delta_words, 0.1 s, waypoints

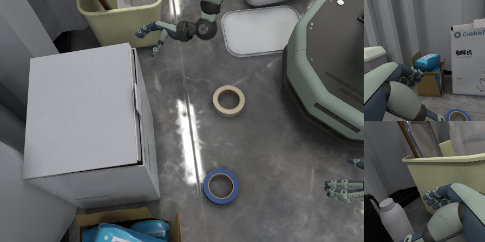R -129 899 644, -76 43 -49, -54 -1 84, 76, tips 12 -5 105, 18 84 105, 3 83 105, -10 84 102. L 346 740 177, -62 66 43, 72 26 64, 81, tips 13 10 103, 18 -89 104, 3 -89 105, -11 -90 102. Camera 1086, -1 92 38, 100 1 0

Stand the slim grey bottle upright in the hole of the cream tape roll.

R left 5 up 1 away 4 cw 1 close 1t500499500i500500499m500500500r500499500 L right 0 tipaway 0
